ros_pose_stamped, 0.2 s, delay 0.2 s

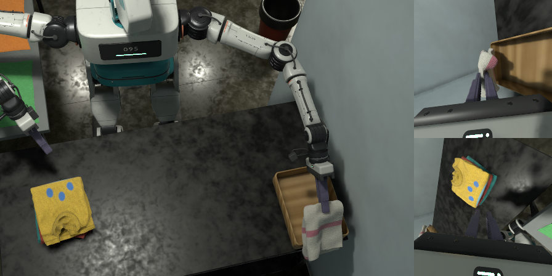R 381 -315 170, 37 35 -86, -76 -42 -50, 20. L 696 598 179, 80 10 -60, -60 -4 -80, 11. Base. Camera 1182 7 1882, -41 12 -90, 13 99 7
right_pose: {position: {x: 0.3810, y: -0.3148, z: 0.1698}, orientation: {x: -0.838, y: 0.478, z: -0.079, w: 0.253}}
right_gripper: {position: 0.0201}
left_pose: {position: {x: 0.6955, y: 0.5982, z: 0.1787}, orientation: {x: -0.659, y: 0.604, z: -0.291, w: 0.341}}
left_gripper: {position: 0.0110}
base: {forward: 0.0000, left: 0.0000, turn_left: 0.000}

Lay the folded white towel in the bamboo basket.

left_pose: {position: {x: 0.6722, y: 0.5961, z: 0.1596}, orientation: {x: -0.677, y: 0.619, z: -0.264, w: 0.299}}
left_gripper: {position: 0.0071}
base: {forward: -0.0001, left: 0.0000, turn_left: 0.000}
